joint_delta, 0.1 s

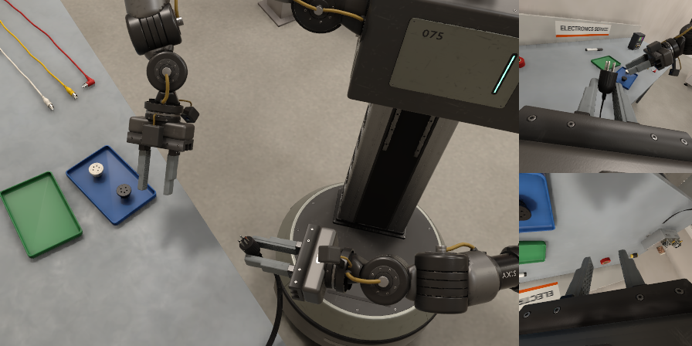R joints 18 114 -58 139 -1 -24 -67, 393 -486 134, 73 7 -68, 7 98 17, 41. L joints 67 -5 -64 73 -40 9 59, 516 -272 208, -9 -97 -22, -100 8 5, 24. Torso joints 726. Camera 969 -212 1095, -56 -8 -82, -22 97 5

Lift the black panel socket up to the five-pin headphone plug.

R536485236481804523242500 L498501526504463501584476
